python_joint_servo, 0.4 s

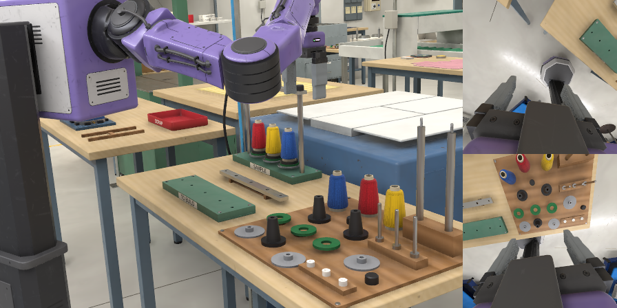R joints 139 110 60 126 -34 -147 103, 335 -451 336, 0 0 -100, -42 -91 0, 94. L joints 170 87 25 131 -34 -124 86, 360 330 363, 0 0 -100, 0 -100 0, 94. Torso joints 838. Base. Camera -784 -1088 534, 77 58 -25, 59 -81 -6
right.servo_j([2.419, 1.918, 1.047, 2.194, -0.588, -2.561, 1.803])
right.gripper.move(0.094)
left.servo_j([2.974, 1.513, 0.442, 2.292, -0.594, -2.158, 1.508])
left.gripper.move(0.094)
torso.move(0.838)
base.move(0.000, 0.000, 0.000)

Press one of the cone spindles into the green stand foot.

right.servo_j([2.555, 2.070, 0.822, 1.991, -0.980, -2.410, 1.386])
